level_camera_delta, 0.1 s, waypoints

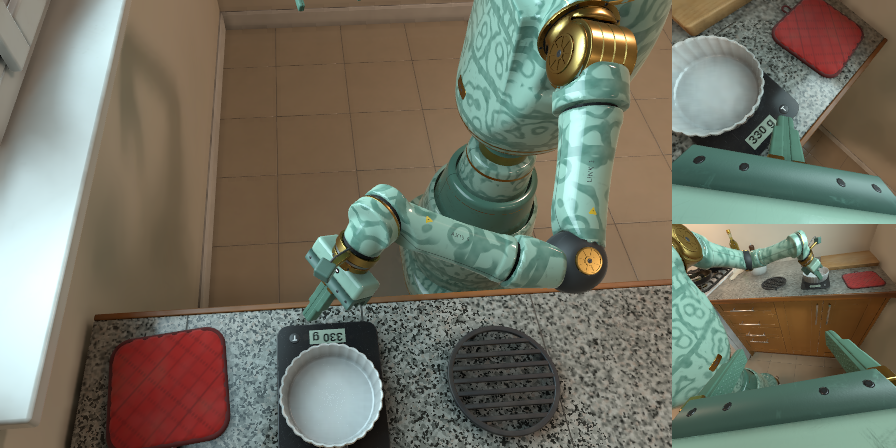R -8 637 922, 29 44 -85, -94 -4 -34, 110. L -33 805 346, -48 80 -36, -58 1 81, 0. Camera 883, 0 84 54, 100 -1 0

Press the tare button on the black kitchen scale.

R500500500 L499499499499501501500
